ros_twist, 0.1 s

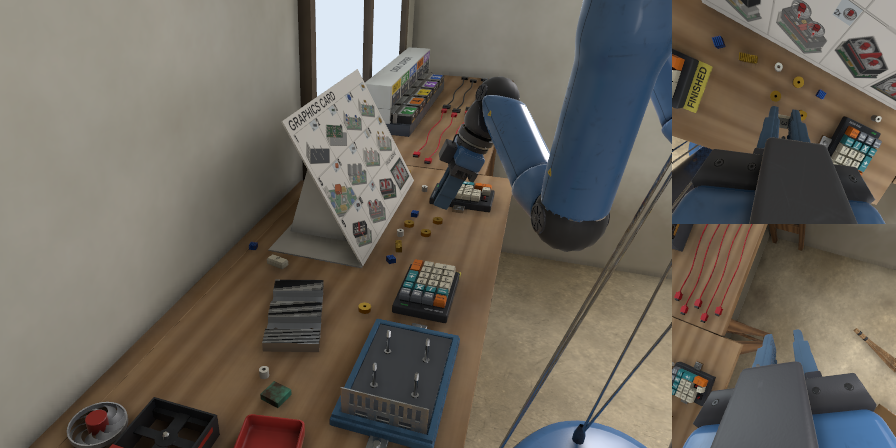R 411 -398 192, 50 -27 -82, -48 -88 0, 28. L 431 84 78, 28 23 -93, 73 -69 4, 17. Base. Camera -238 895 564, 69 -56 -47, -63 -78 0

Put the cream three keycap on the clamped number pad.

right_twist: {linear: {x: 0.000, y: 0.000, z: 0.000}, angular: {x: 0.00, y: 0.00, z: 0.00}}
right_gripper: {position: 0.028}
left_twist: {linear: {x: 0.078, y: -0.245, z: 0.001}, angular: {x: 0.02, y: 0.18, z: 1.58}}
left_gripper: {position: 0.013}
cmd_vel: {linear: {x: 0.000, y: 0.000}, angular: {z: 0.00}}
